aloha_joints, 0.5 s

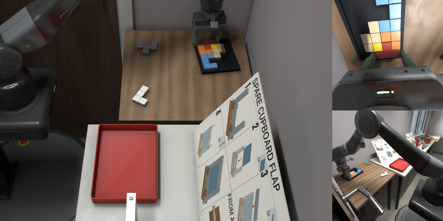R joints -27 66 45 0 68 -71, 709 252 28, 0 0 -100, -99 -12 0, 70. Torso joints 412. Base. Camera 503 -879 1033, 4 63 -78, 100 -3 2
[-0.463, 1.158, 0.786, 0.001, 1.195, -1.233, 0.64, 0.412, 0.000, 0.000, 0.000]

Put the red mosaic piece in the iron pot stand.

[-0.464, 1.161, 0.783, 0.000, 1.196, -1.232, 0.78, 0.412, 0.000, 0.000, 0.000]
